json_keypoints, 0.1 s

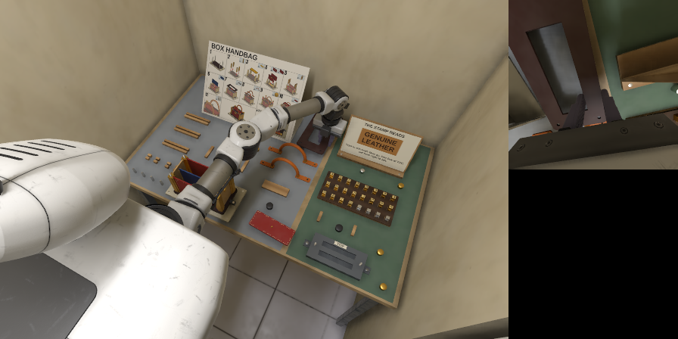R 915 -181 46, 0 0 -100, -6 -100 0, 30. Base. Camera 142 -304 1007, 47 27 -84, 44 -89 -4
{"arm": {"points": [915.4, -180.6, 165.6, 916.7, -155.8, 45.6, 913.6, -205.6, 45.6]}, "base": [0.0, 0.0, 0.000]}

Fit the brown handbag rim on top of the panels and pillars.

{"arm": {"points": [915.7, -180.5, 228.6, 915.8, -170.7, 108.6, 914.6, -190.6, 108.6]}, "base": [0.1, 0.0, 0.000]}
